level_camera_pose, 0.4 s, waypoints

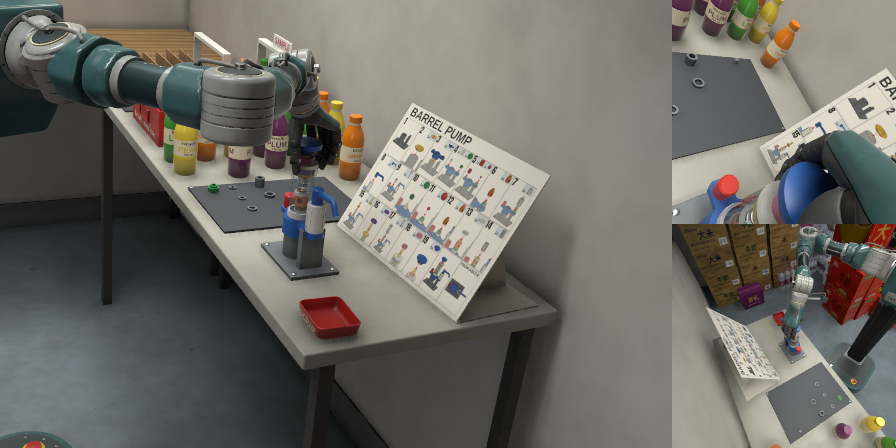R 2 569 1548, 0 100 -1, 45 1 89, 40, tips 16 20 124, 21 75 126, 3 75 125, -12 67 122, -28 70 109. Base. Camera 763, 4 40 91, 99 -11 0
R501642637500600499545501589040t500500500i500500500m500500500r500500500l500500500 B500500500

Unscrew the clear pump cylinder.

R500643636500600499470501595025t500533490i499479495m501488497
